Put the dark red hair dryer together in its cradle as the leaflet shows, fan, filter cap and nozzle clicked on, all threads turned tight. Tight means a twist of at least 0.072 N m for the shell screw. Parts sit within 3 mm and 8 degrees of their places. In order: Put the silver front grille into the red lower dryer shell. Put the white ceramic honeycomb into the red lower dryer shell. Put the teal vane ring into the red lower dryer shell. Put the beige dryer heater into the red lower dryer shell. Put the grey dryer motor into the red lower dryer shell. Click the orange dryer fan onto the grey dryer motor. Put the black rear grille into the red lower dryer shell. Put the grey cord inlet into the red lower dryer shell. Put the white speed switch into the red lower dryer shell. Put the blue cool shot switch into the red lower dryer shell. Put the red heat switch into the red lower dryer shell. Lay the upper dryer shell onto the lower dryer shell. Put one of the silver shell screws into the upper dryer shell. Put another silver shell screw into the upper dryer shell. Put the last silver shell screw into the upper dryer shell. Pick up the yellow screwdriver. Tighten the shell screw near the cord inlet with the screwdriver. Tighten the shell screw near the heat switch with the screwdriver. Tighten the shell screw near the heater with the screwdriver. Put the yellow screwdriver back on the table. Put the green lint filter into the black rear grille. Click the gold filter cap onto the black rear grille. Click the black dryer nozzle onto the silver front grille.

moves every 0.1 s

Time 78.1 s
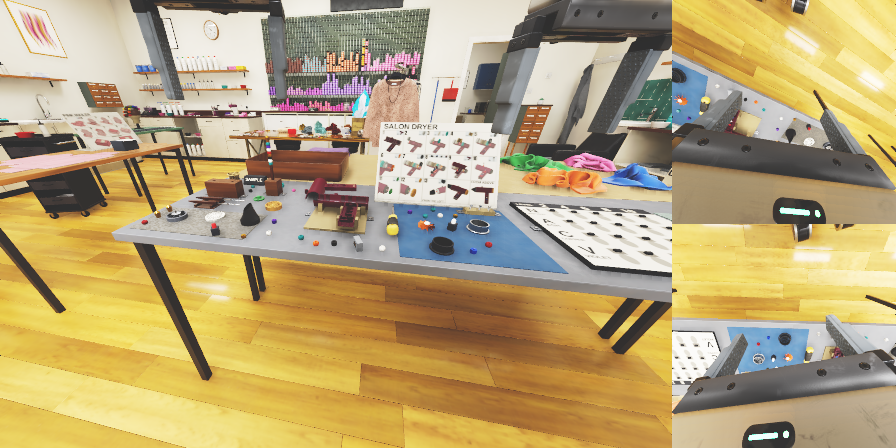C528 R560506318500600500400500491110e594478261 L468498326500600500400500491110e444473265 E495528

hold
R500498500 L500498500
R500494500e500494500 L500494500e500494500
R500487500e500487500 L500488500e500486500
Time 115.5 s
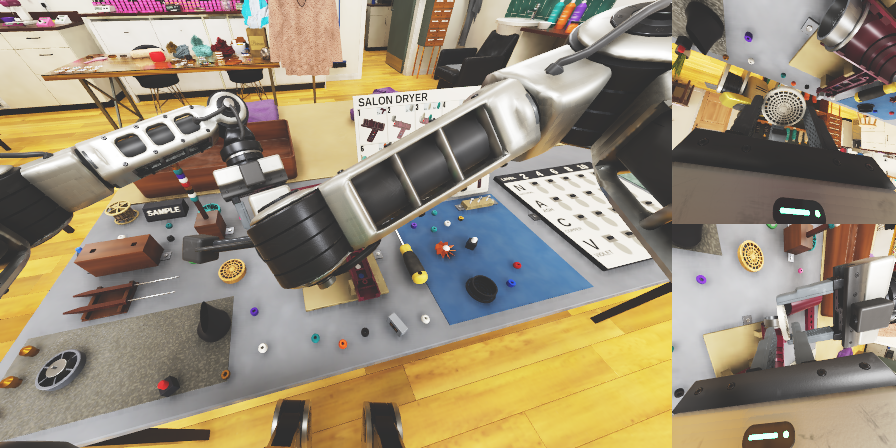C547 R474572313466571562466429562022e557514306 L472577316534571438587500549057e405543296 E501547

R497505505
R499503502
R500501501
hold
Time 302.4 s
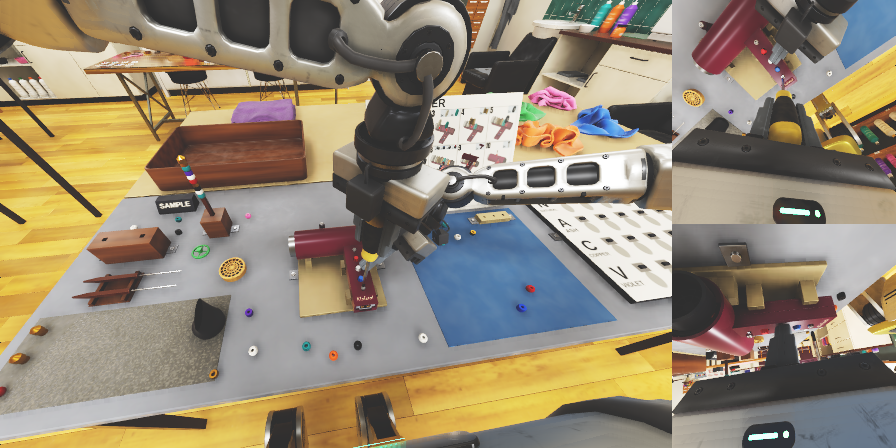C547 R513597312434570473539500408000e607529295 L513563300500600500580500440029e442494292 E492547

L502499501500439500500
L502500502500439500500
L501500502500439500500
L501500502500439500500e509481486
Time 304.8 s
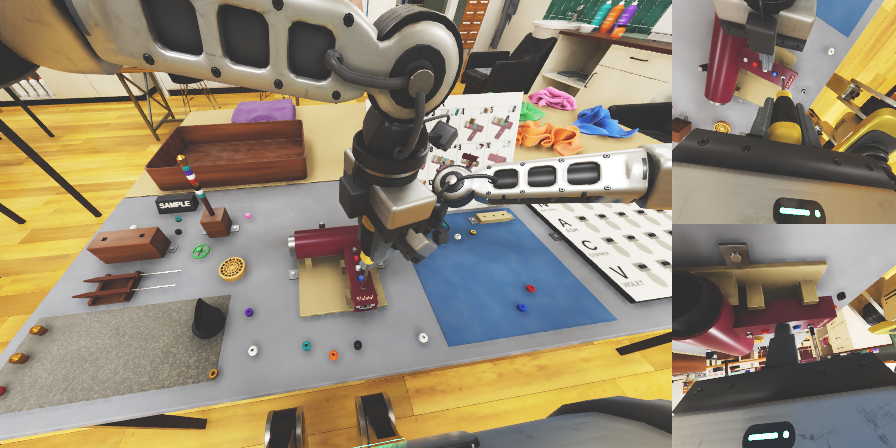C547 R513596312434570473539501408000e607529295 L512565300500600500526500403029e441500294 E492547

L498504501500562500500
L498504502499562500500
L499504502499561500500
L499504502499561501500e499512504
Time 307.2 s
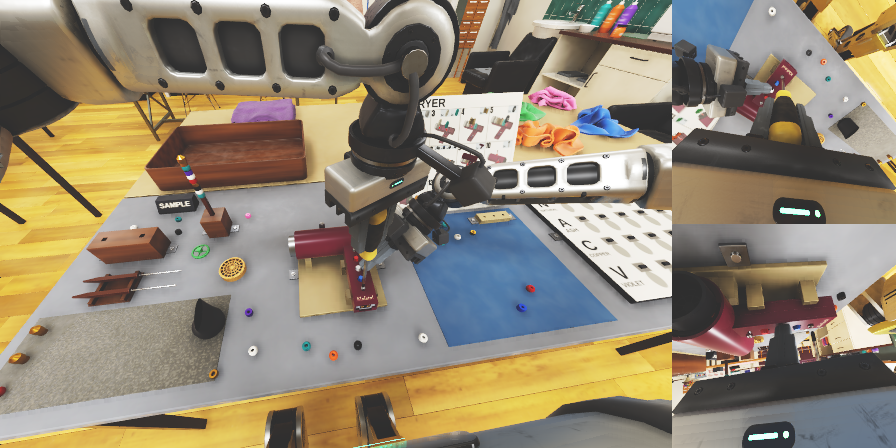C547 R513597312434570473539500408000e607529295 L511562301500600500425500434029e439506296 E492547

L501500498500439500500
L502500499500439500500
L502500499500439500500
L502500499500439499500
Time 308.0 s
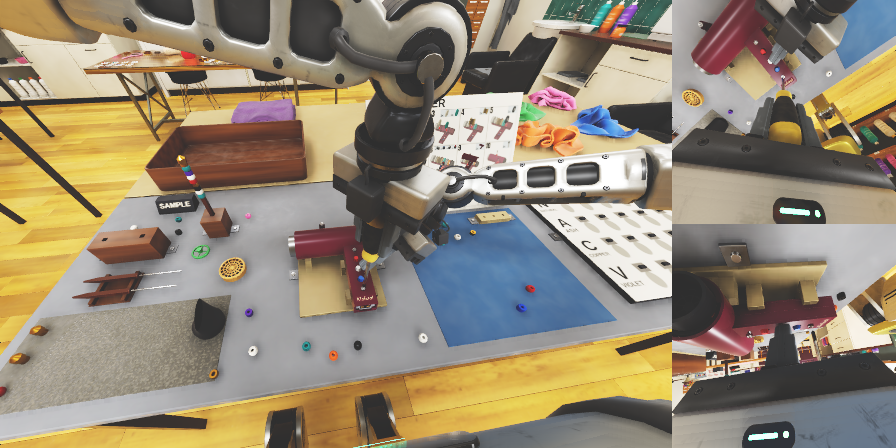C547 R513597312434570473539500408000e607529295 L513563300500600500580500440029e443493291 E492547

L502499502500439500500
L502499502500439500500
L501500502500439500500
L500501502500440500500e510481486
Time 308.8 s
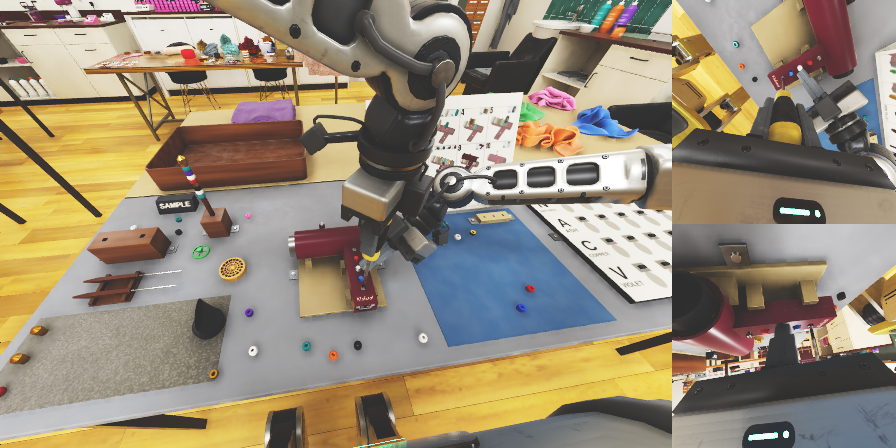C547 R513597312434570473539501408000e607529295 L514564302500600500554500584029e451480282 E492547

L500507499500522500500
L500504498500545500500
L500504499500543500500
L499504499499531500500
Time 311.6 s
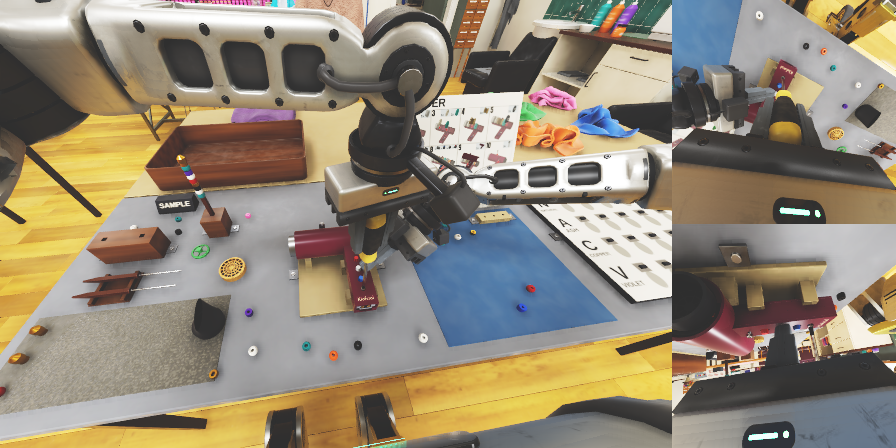C547 R513597312434570473539500408000e607529294 L512565301501600500407501463029e439509297 E492547

L500500500
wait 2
R500501500
R499503500 L500499500
R499503500500500499500 L500498500500499500500
L500497500500498500500
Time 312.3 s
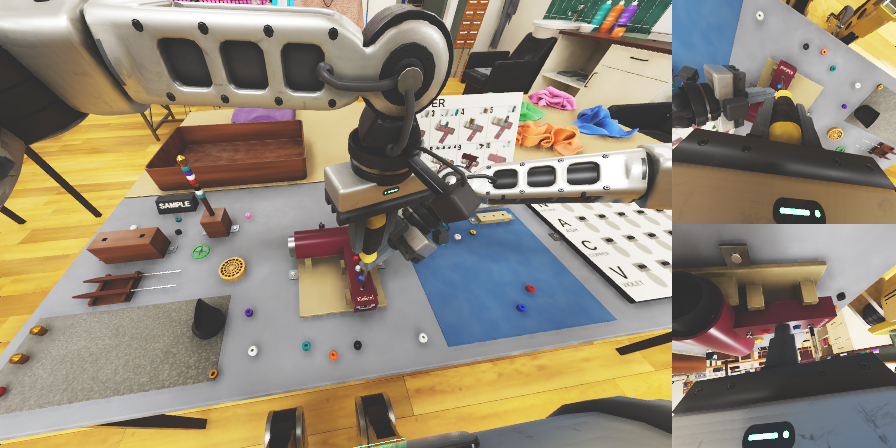C547 R513597312435571473539500408000e607529295 L512564301500600501407501463029e439509297 E492547

L500497501500497500500
L500497501500496500500
L500498500500496500500
L500498500500497500500
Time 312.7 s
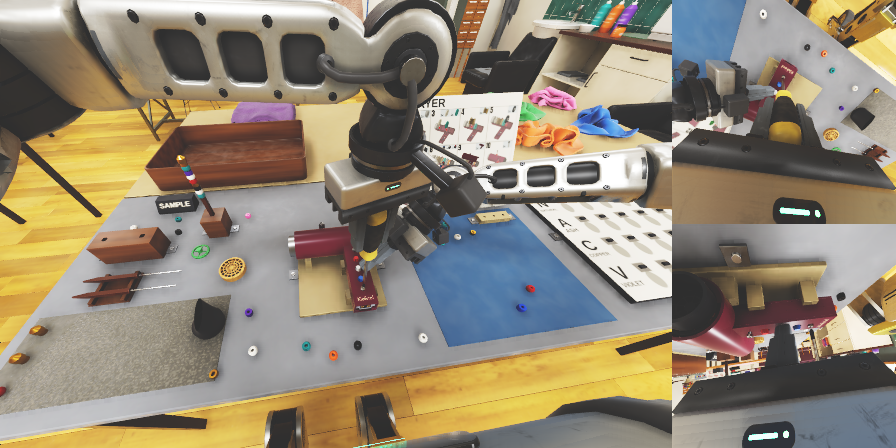C547 R513597312435571473539500408000e607529295 L512563301500600501409501458029e439508297 E492547

L500498500500497500500
L500498500500496500500
L500498500
L500498500500497500500
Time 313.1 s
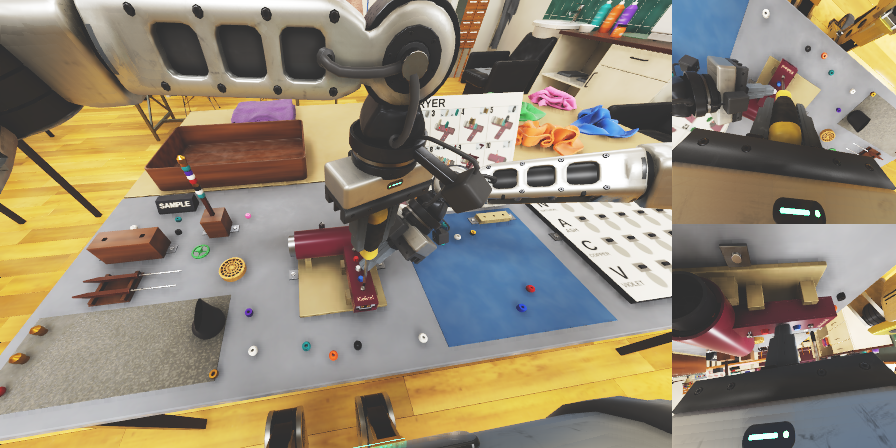C547 R513597312435571473539500408000e607529295 L512562301500600501411501454029e439507297 E492547

L500498501
hold
hold
L499499500500496500500
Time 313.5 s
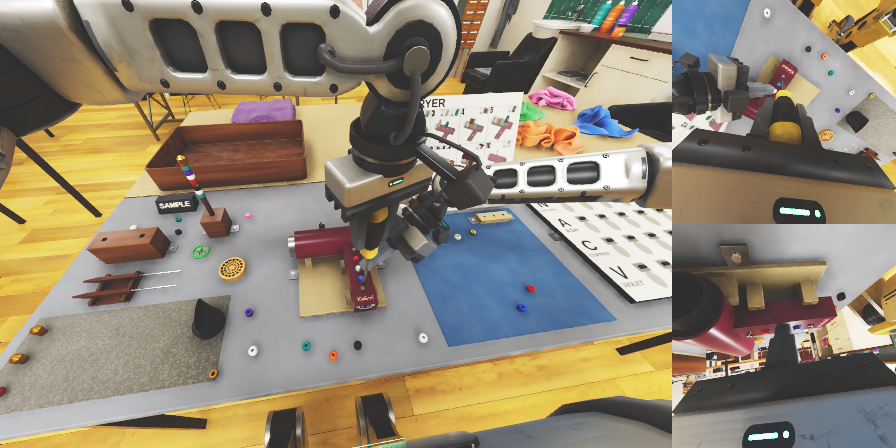C547 R513597312435571473539500408000e607529295 L512562301500600501412501452029e439507297 E492547

L499496500499476500500
L499494500499454500500
L500495505499442500500e501484494
L500498510500440500500
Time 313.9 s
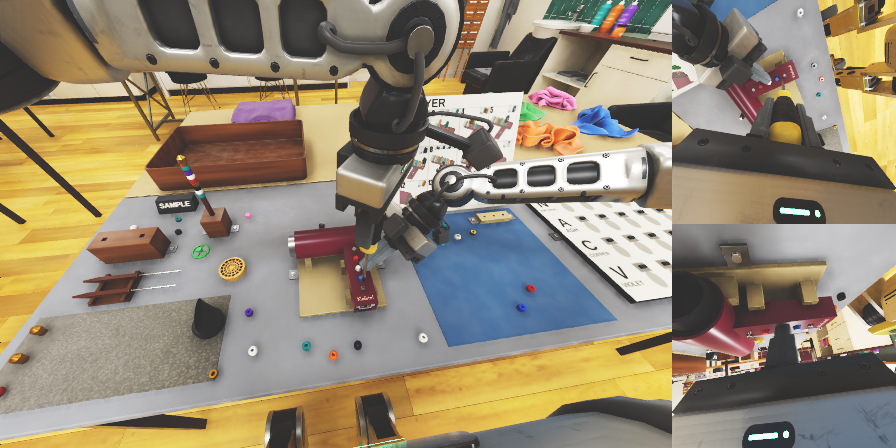C547 R513597312435571473539500408000e607529295 L511560303500600500461500408029e440502295 E492547

L499500513500440500500
L499500513500440500500
L500500514500440500500
L501500514500440500500
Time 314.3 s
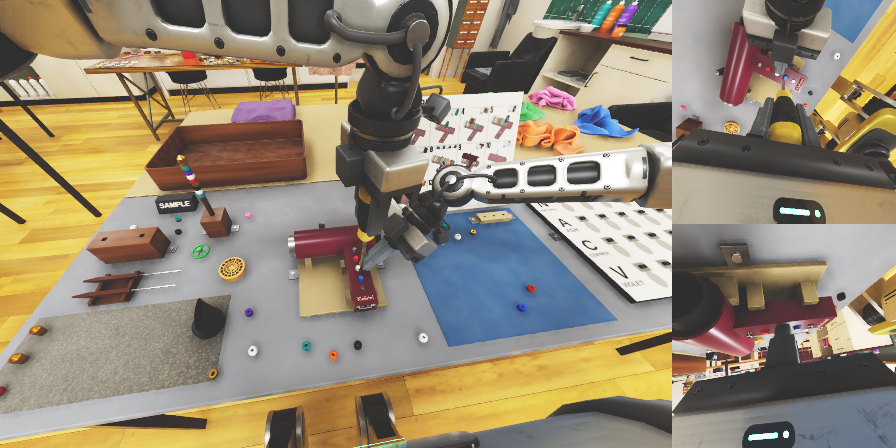C547 R513597312435571473539500408000e607529295 L511560308500600500546500411029e441498293 E492547

L500500515500440500500
L500500516500440500500e507487494
L500499517500440500500
L500499517501440500500
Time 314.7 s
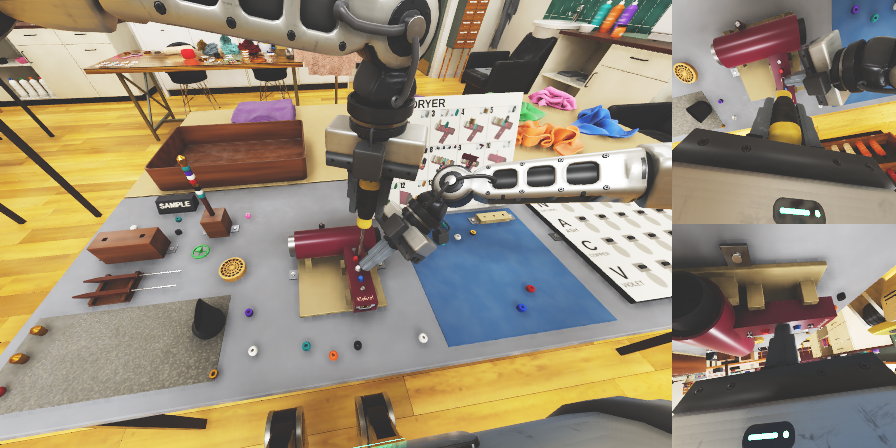C547 R513597312435571473539500408000e607529295 L511560315500600499598500480029e444493291 E492547

L499500517500440500500
L499500516500440500500
L498501516500440500500
L498501514500441500500
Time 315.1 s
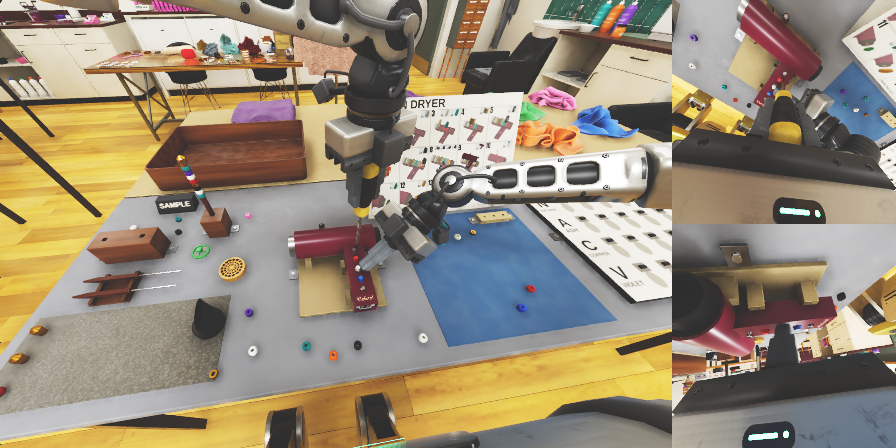C547 R513597312435571473539500408000e607529295 L511560322500600500578500563029e448490289 E492547

L498503510500441500500
L499504505500444500500
L500503502500464500500
hold
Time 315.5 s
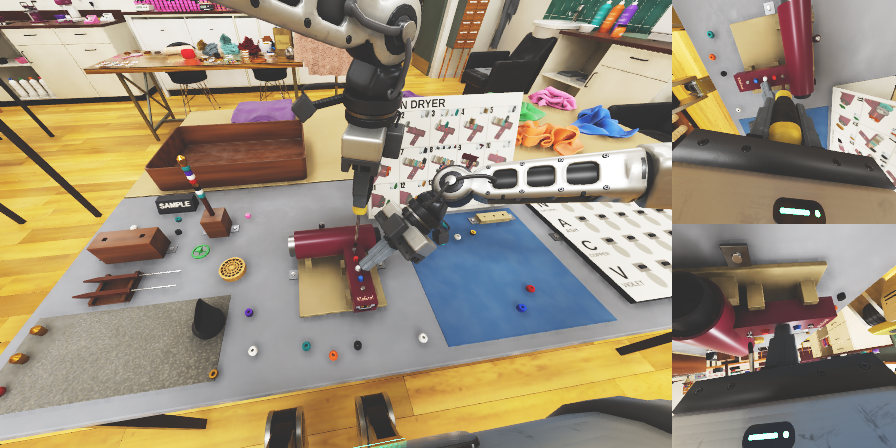C547 R513597312435571473539500408000e607529295 L510562324500600500525500597029e451487287 E492547

L499500500500498500500
hold
L500500500
hold
L500502500500502500500
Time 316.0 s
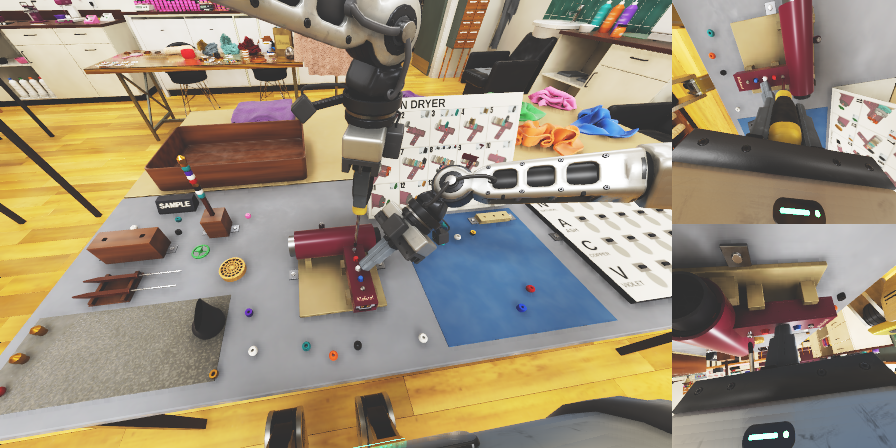C547 R513597312435571473539500408000e607529295 L510562324500600500524500597029e451487287 E492547

L499504499500503500500
L499507499500500500500
L499509500500502500500
L500507500500523500500
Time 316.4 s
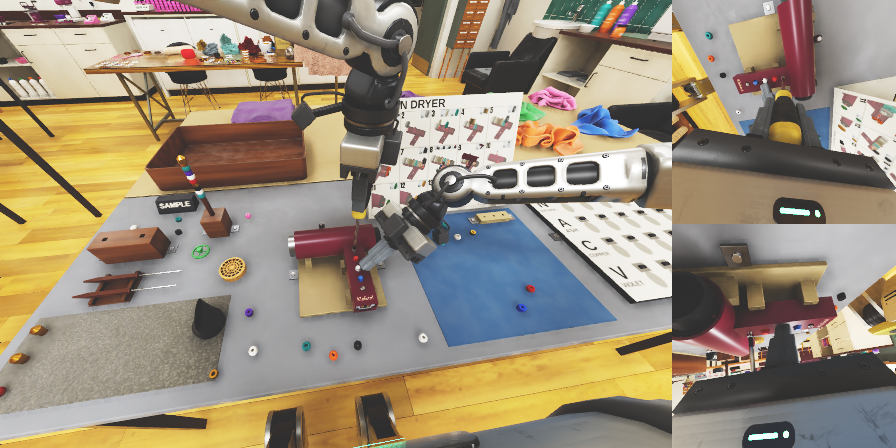C547 R513597312435571473539500408000e607529295 L510564324500600500531499595029e451488288 E492547

L500505499500546501500e495509506
L500505499500558500500e493512508
L500504498500561500500e492513508
L499504499500561500500
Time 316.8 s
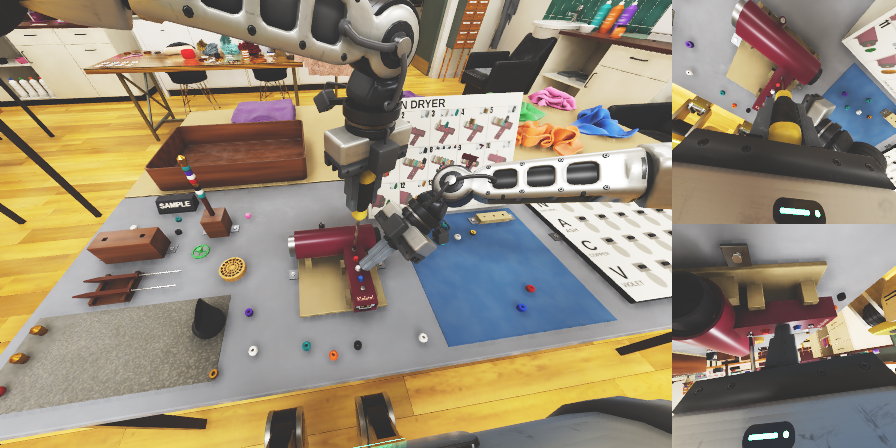C547 R513597312435571473539500408000e607529295 L510564323500600500591500542029e448492290 E492547

L499504499500561500500
L498504499499561500500
L498504499500561500500
L498504500500561500500
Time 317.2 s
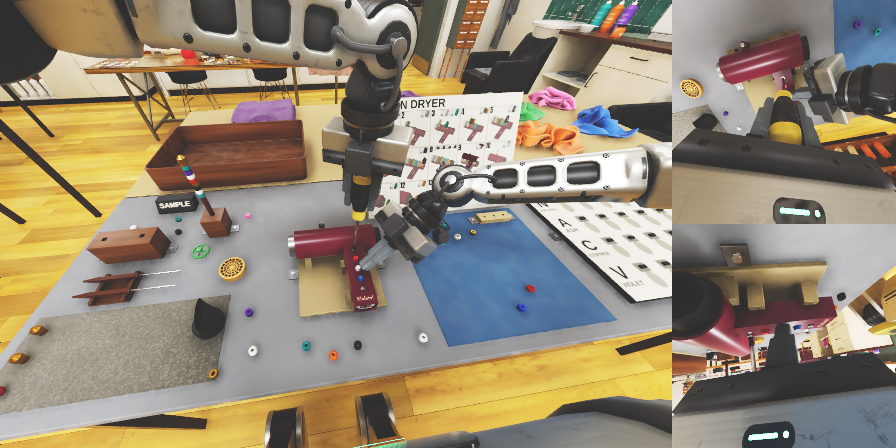C547 R513597312435571473539500408000e607529295 L510564322500600500590500456029e445498293 E492547

L498504500500561500500
L498504501499561500500
L498504501499561500500e496511504
L498504501500561500500
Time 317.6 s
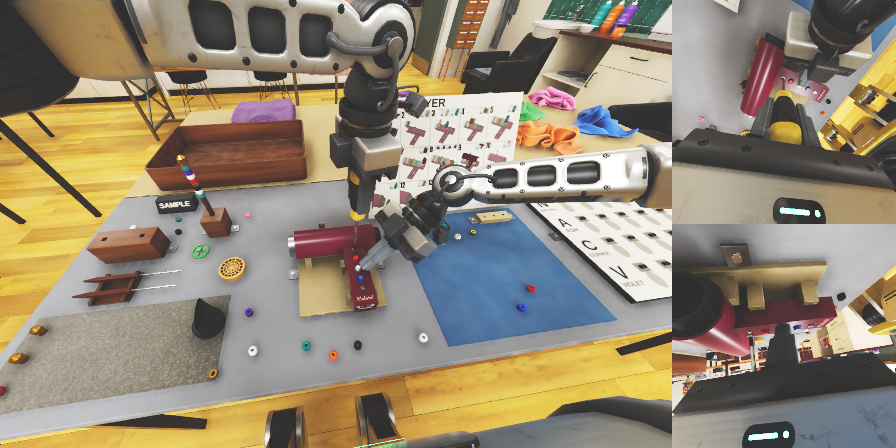C547 R513596312435571473539500408000e607529295 L509564322500600500523500403029e443502295 E492547

L498504501500561500500
L499504502500561500500
L499504502499561500500
L500504502499561500500
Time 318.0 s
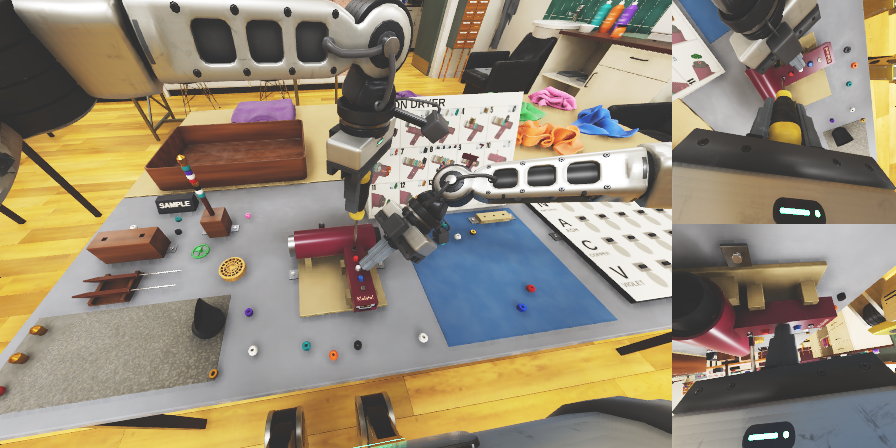C547 R513596312435571473539500408000e607529295 L509564323500600500439500421029e441507297 E492547

L500504502500561500500
L500504502500562500500e501508503
L501504502499562500500e501507502
L501504502499561500500
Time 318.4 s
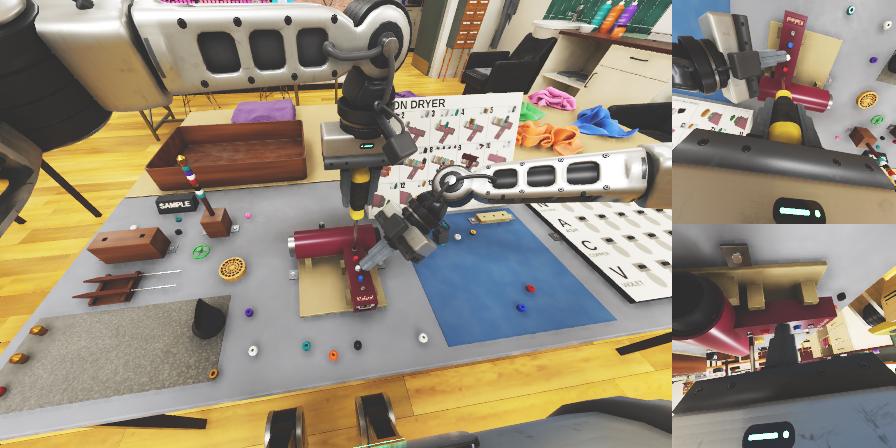C547 R513597312435571473539500408000e607529295 L509564324500600500400500498029e441510298 E492547

L501504501500557500500
L501504500500536500500
L500504500500514500500
hold
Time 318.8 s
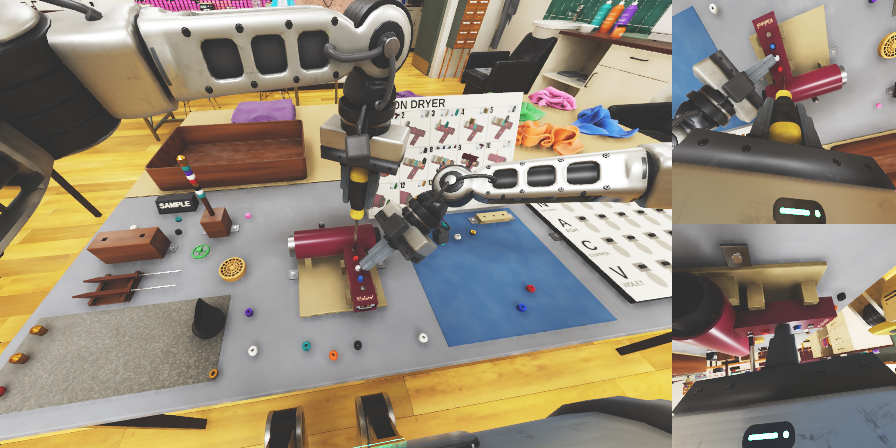C547 R513597312435571473539500408000e607529295 L509564324500600501408500540029e441512298 E492547

hold
L500498500500502501500
L500493500500499501500
L499492500499477500500
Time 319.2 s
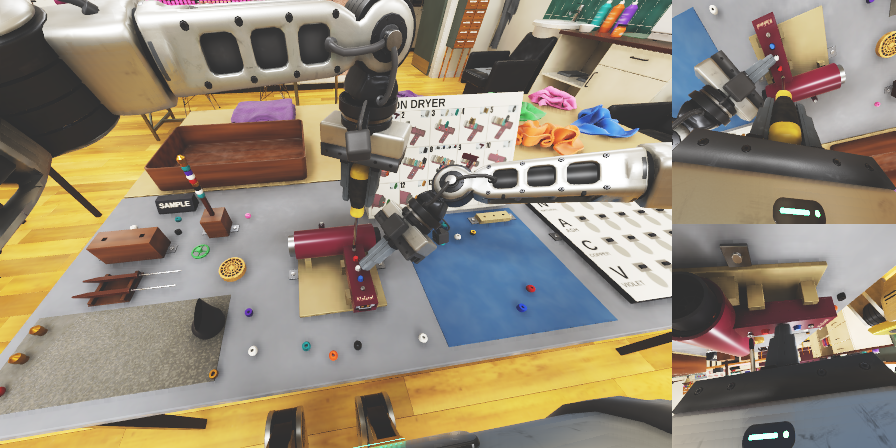C547 R513597312435571473539500408000e607529295 L509562324500600500407499537029e442512298 E492547

L499496500500453499500
L499499500500442500500
L499500498500440500500
L499500498500439500500e500489497
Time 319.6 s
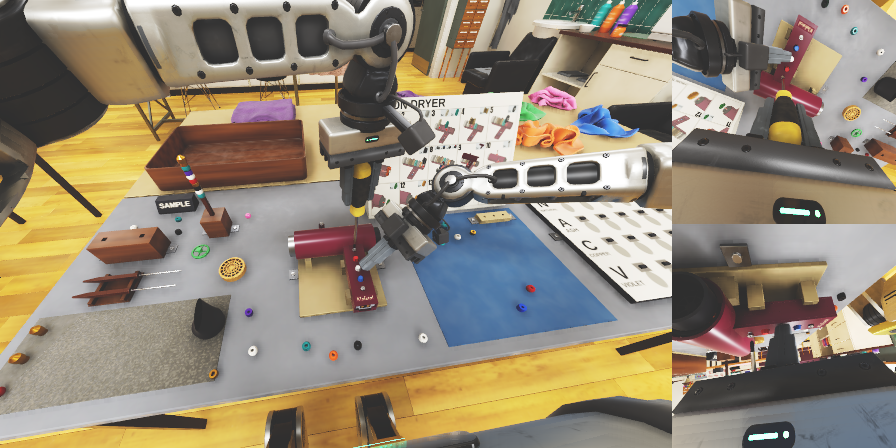C547 R513597312435571473539500408000e607529295 L509562323500600500410500455029e441509297 E492547

L499500499500439500500
L500500499500439500500
L501500498500439500500
L501500498500439500500
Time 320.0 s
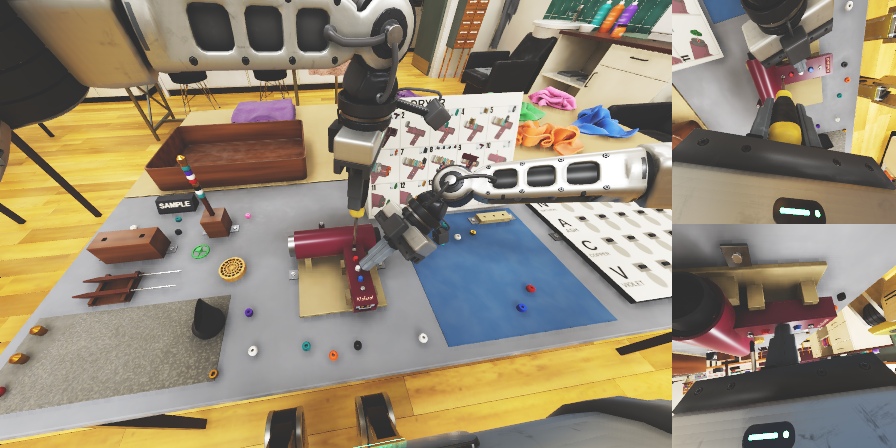C547 R513597312435571473539500408000e607529295 L509562323499600500479499402029e442505296 E492547

L501500499500439499500e502486495
L501500499500439500500
L502499500500439500500
L502500500500439500500
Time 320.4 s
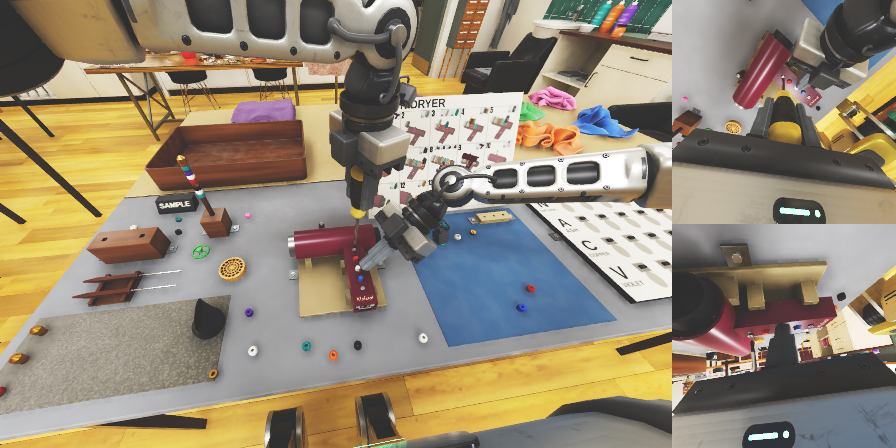C547 R513597312435571473539500408000e607529295 L509562322500600500563500422029e443499294 E492547

L501500501500439500500
L501500501500440500500
L502500501500440500500
L502500501500439500500
